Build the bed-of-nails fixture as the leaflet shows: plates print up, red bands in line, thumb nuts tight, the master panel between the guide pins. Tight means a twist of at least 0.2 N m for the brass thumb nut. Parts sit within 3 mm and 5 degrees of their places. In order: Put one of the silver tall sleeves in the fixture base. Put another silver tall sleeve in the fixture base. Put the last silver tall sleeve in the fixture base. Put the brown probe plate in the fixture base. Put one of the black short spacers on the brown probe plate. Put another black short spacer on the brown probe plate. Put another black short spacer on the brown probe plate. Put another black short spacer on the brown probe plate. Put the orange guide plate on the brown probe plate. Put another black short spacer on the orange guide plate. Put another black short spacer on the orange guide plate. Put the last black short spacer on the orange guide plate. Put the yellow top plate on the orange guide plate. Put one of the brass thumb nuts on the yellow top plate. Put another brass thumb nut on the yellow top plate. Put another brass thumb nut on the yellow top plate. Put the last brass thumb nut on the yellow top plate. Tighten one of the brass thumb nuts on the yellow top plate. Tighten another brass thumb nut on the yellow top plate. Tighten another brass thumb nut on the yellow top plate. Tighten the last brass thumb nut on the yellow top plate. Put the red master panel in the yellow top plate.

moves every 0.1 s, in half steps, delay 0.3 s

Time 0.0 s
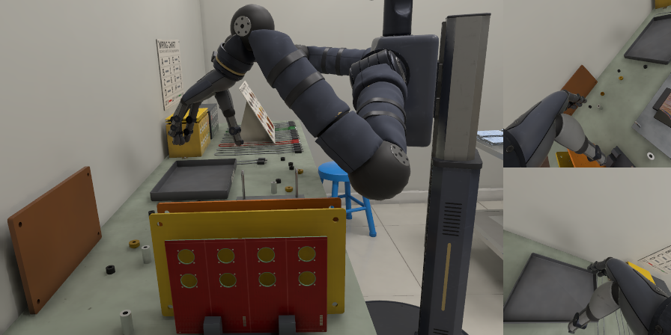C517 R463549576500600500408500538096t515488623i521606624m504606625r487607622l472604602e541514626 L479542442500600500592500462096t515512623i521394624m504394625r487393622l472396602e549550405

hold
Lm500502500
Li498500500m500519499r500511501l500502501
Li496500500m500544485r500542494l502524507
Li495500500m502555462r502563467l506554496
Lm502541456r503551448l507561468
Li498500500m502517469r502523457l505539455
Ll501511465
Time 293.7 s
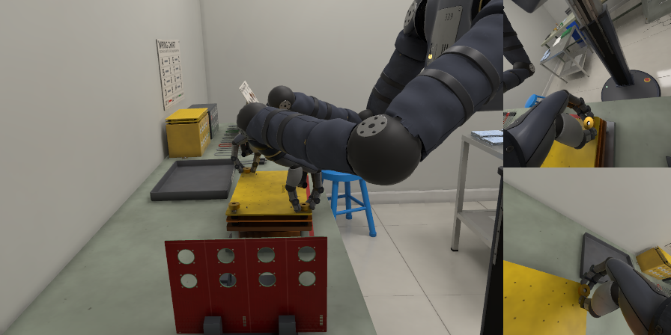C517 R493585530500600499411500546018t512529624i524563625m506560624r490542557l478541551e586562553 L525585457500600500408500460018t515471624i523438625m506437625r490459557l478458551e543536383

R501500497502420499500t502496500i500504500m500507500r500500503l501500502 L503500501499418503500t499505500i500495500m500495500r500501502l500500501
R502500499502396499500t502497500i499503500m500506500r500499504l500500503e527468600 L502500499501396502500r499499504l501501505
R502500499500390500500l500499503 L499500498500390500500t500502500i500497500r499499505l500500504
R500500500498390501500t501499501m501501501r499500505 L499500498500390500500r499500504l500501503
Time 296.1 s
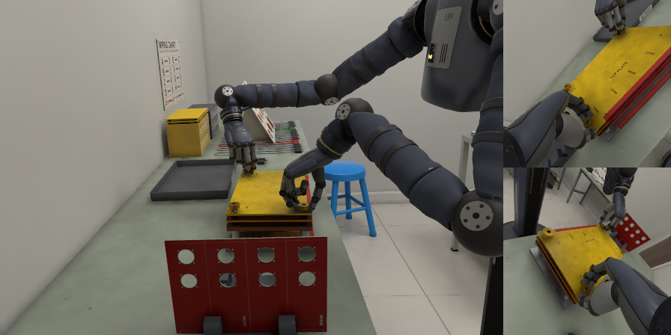C517 R493585530500600501525501403017t515531624i524562625m506563624r490540561l479540555e557536563 L525585457500600498591499459016t516468624i523436624m505438625r490460563l479461557e580563380

R499500498499610503500t502521493l500501498 L500500500503606497500t501475491i498511497m500512495l500500498
R498498496499606503500r500501498e563546489 L500500500503606497500t501478492i498509497m501511495r500499497l500499498
R498500496498606501500t503520493r500501498l500501499e550560460 L500500500502606499500t500481493i498508498m501509496l500499498
R498500496498608501500 L501500502502608499500t500484495i498507498m501508497
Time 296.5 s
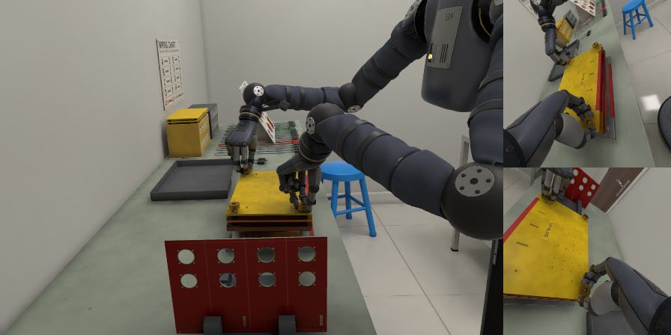C517 R493585530500600501445501416017t515530624i523562624m507563624r490540558l479540553e576544573 L525585457499600498531499405015t516468624i524438624m505438625r490460560l479461554e568548365

R497500497501610502500t504519494i499495499r499501499l500501499 L503500501501610497500t499486495i499506498m500507497r499499499l500499499
R497500497503610501500 L503500501499610498500t499487496i499505498m500506497
R497498499501610502500t502509497i499498499m500496498r500501500 L502500499499610498500t500493498i500502499m500503499
R497498499501612502500t499500500i500500499m500501500r501500500l500499501 L502500499499608498500t501499500i500499500m500499500r501501500l500501500
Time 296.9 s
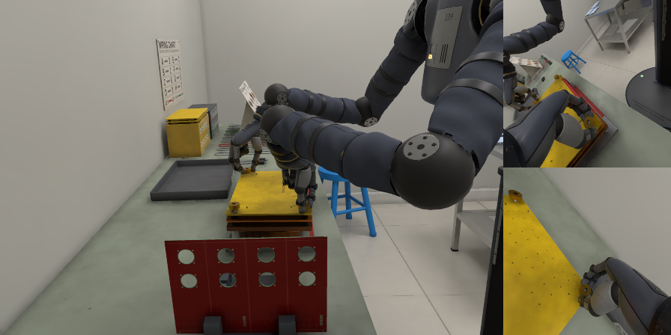C517 R493585530500600499402500481017t514530624i524562624m507563625r490541556l478542551e587555568 L525585457499600500452499412016t516469624i524437625m506438625r491459557l479460552e554540370

R497498499502584499500t500499500i500502500m500502500 L502498499500580500500t501501500i500498500m500498500
R498498496502536499500t501498500i500503500m500503500 L502498499500536500500t500502500i500497500m500497500
R499500498503480501500t501497500i500505501m500504500 L502500499498480501500t499503499i500496500m500496500
R500500500503428501500t501497500i500503500 L503500501498428501500t499505500i500496501m500494500r500501502l501500502
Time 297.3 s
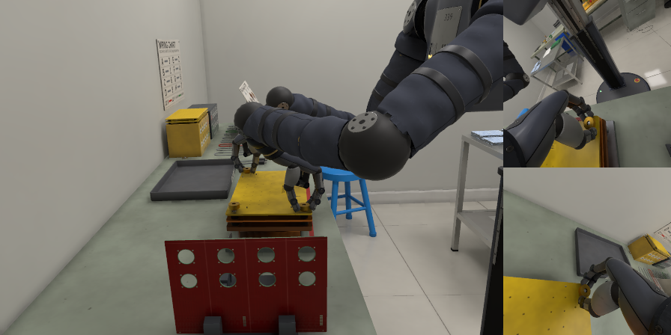C517 R493585530499600499419500558020t513529624i524562624m507564625r490542556l478541551e584564548 L525585457500600500404500473019t517471624i524437625m505437625r490459557l478459551e541536386

R503500501502398499500 L502500499500398500500t499504500i500497501m501495500r499499505l501501505
R503500501502390499500 L500500500500390500500i500498500r499500505l500501504
R501500502500390500500t500499500 L500500500500390500500i500499500r500501503
R501500502498390501500 L500500500501390502500r500500502l500500502
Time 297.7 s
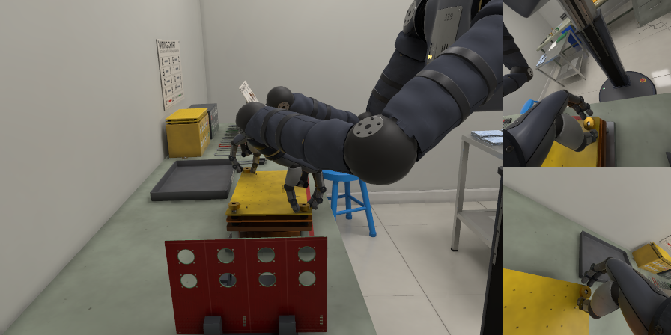C517 R492585530500600500406500534027t515526624i524567625m507568625r491542556l478541552e585564549 L525585457500600499415500448028t516475624i524432625m505432625r491460558l479460552e543537385

R501500502498392501500 L500500500501392502500r500500502
R499500503498394501500e457454530 L500500500501394502500i500499500r500500502
R499500503497394499500t499499500 L500500500501394502500r500500502l500500502
R498500501497394499500 L501500502501396502500r500500502
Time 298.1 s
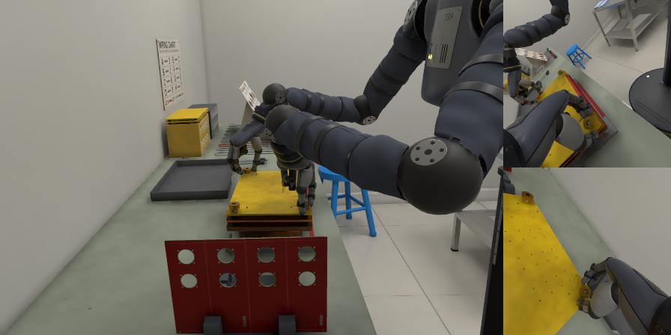C517 R493585529500600501412500453028t515525624i524567624m507568625r491542556l478541552e586554569 L525585457500600499481499402031t515477624i524431625m506430625r490460563l478461557e556541369

R498498501498394501500t500499500m500501500r500499502l501500501 L499500503501394502500
R500498500500392500500i500501500 L498500501501392502500l501500501e555574559
R500498500500392500500t501505500i500498501m500496500r499499509l501498508 L498498501499390503500t500496500i500504500m500504500
R498498501499390498500t501505500i500498501 L500498500499390503500
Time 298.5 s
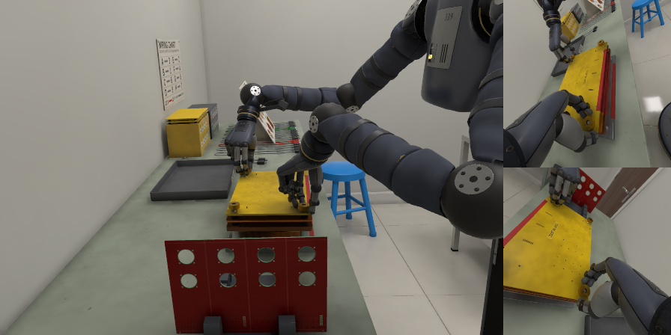C517 R493585530500600500472500404028t514524624i524567624m507568625r491542556l478541552e574544572 L525585457501600499556499417032t515477624i524430625m506430625r490460565l478461559e568547364

R498498501499412498500i500497501 L500498500499410503500t500496500i500504500m500504500
R500498500502456499500t500499500r500500502 L500500500498452501500t499497500i500504500m500504500
R502498499502488499500t501510498i499495499m499496499l500500499 Lt499497500i500504500m500504500
Rt502526491i498487496m499488496r500500497l500500497 Lt500497500
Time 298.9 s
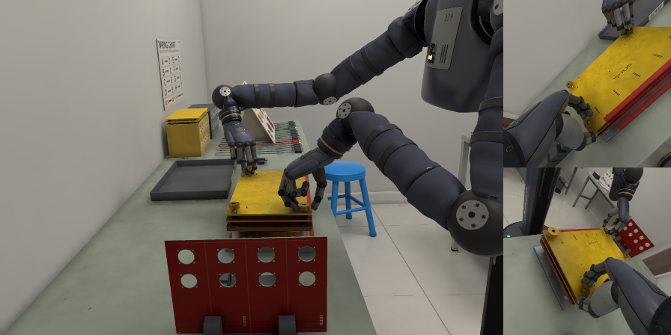C517 R492585530499600499550500413023t515527624i524565625m507565625r490540565l479539559e556535562 L525585457501600501599500483025t516473624i524434625m506433625r490460566l479461559e578563380

Rt505539482i497480492m499483492l501500497 Lt501488497i499505498m500505498r500499499l500500499
R502500499502520499500t504534485i498482493m499487494r500500497 L500500500500522500500t503474490i498512495m499512494r500500497l500500498
R502500499500564500500t504531487r500500497l501501497 L500500500500564500500t503468486i497515494m499515492l500500497e482464429
R502500499500598500500t505527489i498485495m500489496 L502498499500596500500t503471488i498513496m499513494r500500497
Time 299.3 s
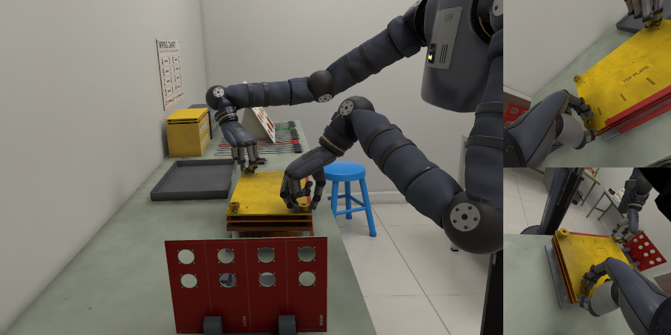C517 R492585530500600500559500420016t515531624i523563625m506561624r490540564l479539558e551532558 L525585457500600500600500496020t515471624i524437625m506436625r490460566l479461559e580566387

R501500497500608500500t505523492i498488496m500491497r500500497 L502498499500608500500i498514495m499514494r500500497l501499497
R501500497498608501500t505520494i498491497m500493498r500501497l500500498 L499498498502610499500t502473489i498514495r500500497
R501502497498608501500t505516495i498493498m500495498l500500498 L499498498502608499500t501476490i498512496m500513495r500500497l501499498
R501502497498606501500t504512497i498495499m500498499r500501497l500500498 L499498498502604499500t501479492i498510497m501510496r500500497l500500498
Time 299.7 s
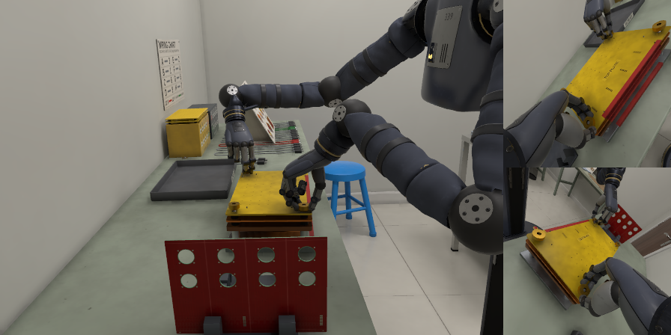C517 R492585530500600501511501401015t513531624i524562625m506561624r490540561l479540555e560538565 L525585457500600498584499446016t516468623i524438625m506437624r490460562l479461556e576559375

R501502497499606503500t504510498i499496499m500499500l500501498e568534511 L500498500502604499500t500481493i498509497l500500498
R501502497501606502500r500501498 L500500500504606498500t500484495i498508498m500509497r499499498l500500498
R500502496500608500500t504511497m500498499l500501499 L500500500501608497500t500484495i499507498m500508497
R500502496498608501500r499502499e522554442 L500498500501608497500t501484495i499506498l500499499
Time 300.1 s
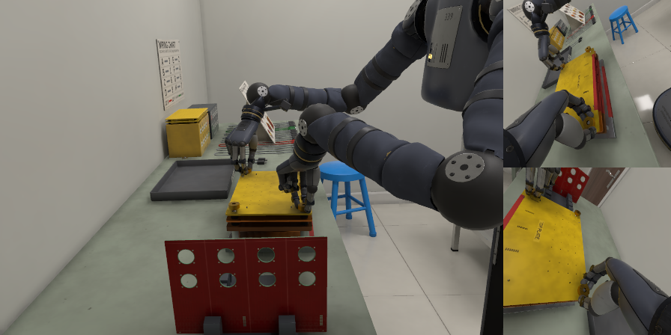C517 R493585530500600500436501423017t514530624i523563625m506561624r490541557l479540552e578545573 L525585457500600498520498402016t516469624i524438625m506437625r491460559l479460553e564544363

R498502496499610503500t504510497l500501500 L500498500502608499500t501485495m500507497r500499499
R498500495501612502500t503507499i500497499m500499500r500501500 L500498500500610500500t500490497i499504499m500505498
R498500495501610502500t501502500i500499500r501499500l500499500 L500500500500610500500t500497500i500501500m500501500
R498500496501596502500t500499500i500501500m500501500l500499500 L500498500499596498500t500501500i500499500m500499500r500501501l500501500
